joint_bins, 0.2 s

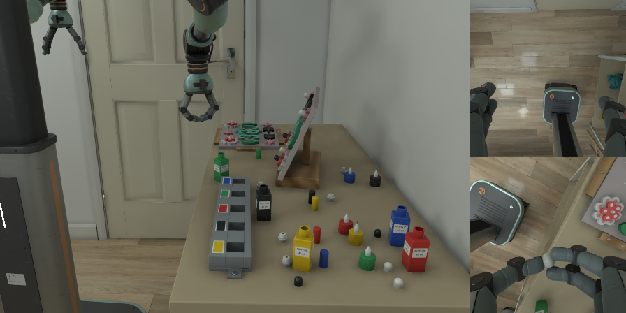R joints -40 48 116 37 -70 79, 235 -393 109, 0 -1 -100, 53 -85 0, 3, tips 0 -12 129, 12 11 131, -12 5 129. L joints 35 -7 80 -6 -115 91, 579 188 286, 0 0 -100, 0 -100 0, 126, tips 0 75 145, 12 -74 147, -12 -74 147. Torso joints 930. Base. Camera -952 -617 420, 94 9 -33, 10 -100 0

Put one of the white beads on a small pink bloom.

128 128 128 128 129 128 0 128 128 128 128 128 128 128 128 128 128 128 128 128 128 128 255 128 128 128 128 128 128 128 128 128 128 135 144 143
